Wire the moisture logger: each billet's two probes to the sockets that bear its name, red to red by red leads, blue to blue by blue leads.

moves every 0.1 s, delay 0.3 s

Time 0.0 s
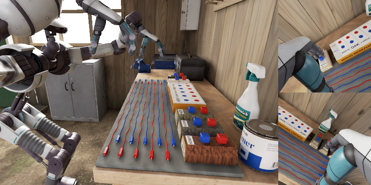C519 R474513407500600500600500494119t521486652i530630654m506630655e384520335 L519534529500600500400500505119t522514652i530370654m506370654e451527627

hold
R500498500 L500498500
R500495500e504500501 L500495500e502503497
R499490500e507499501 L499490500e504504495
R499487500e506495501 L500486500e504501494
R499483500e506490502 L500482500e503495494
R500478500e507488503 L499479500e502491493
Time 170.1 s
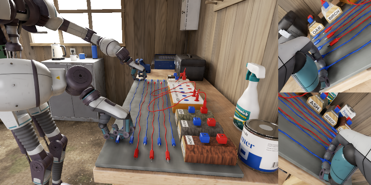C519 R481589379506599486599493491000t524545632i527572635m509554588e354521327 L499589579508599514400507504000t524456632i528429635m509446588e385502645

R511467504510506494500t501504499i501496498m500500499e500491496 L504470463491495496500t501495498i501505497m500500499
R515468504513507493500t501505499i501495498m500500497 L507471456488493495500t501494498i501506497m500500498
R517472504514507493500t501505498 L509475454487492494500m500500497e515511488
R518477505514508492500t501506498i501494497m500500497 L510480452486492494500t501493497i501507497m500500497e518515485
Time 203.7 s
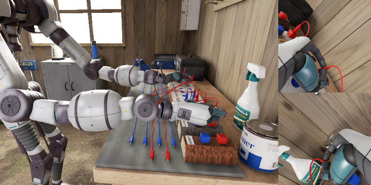C519 R567564386583517553554500416000t525546633i528570635m509556578e394561388 L579570497582517446445501417000t523453633i527429636m509444577e416562549

R500503500t502513494i502487492 Lt502486493i502515491
Rt501515492i501485490 Lt502483491i501517489
Rt502517491i502483489 L502502500t503481490i503519488
Rt502519489i500481487 Lt504479488i505521486
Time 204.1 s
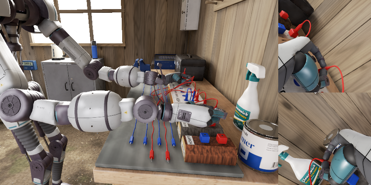C519 R567564386583518553554500416000t526546633i530570635m509556578e394561388 L579570497582517446445500417000t524453633i529430637m509444578e416562549

Rt503522487i500479485 Lt504477486i505523484
Rt504521488i505479485 Li505523484
hold
R500501500501500500500
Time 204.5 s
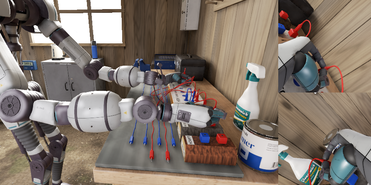C519 R567564386583518553554500416000t525546633i527570636m509556578e394561388 L579570497582518446445501417000t524453633i527430637m509444578e416561548

hold
R501501500
R503501500 L500503500
R504500500
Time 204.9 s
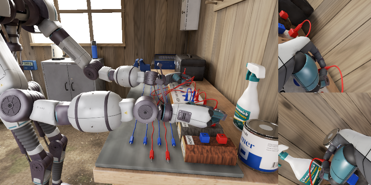C519 R567564386583517553554500416000t525547633i527570636m509556578e394561388 L579570497582518446445501417000t524453633i528430637m509444578e416562548

R505500500 L498503500
R505501500t502517491i504482487m500500499 L496503500
R503502500t501513493i503485490m500500498 L496503500
Rt501510496i502489493 L495504500
